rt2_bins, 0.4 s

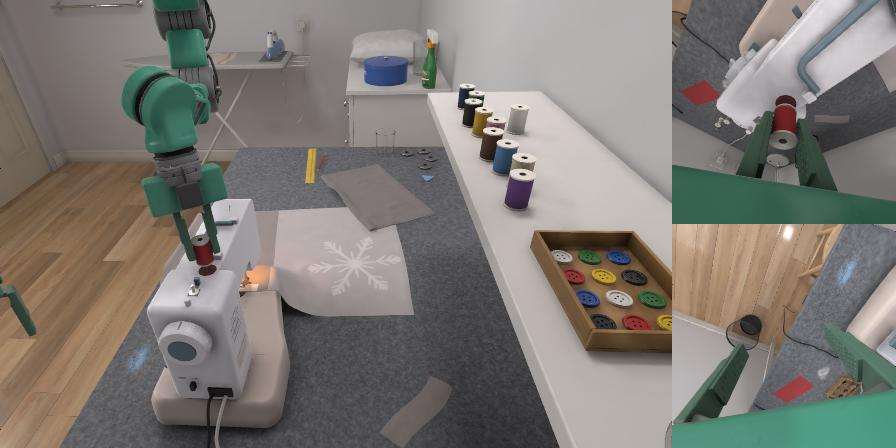R 228 -238 223, 0 0 -100, 0 100 0, 104. L 364 90 323, 26 -3 -97, 13 99 0, 28. Base. Camera 936 -46 738, -69 47 -55, 58 81 -3

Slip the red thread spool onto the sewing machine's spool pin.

0 128 128 128 128 128 128 0 128 128 120 128 128 128 255 128 128 128
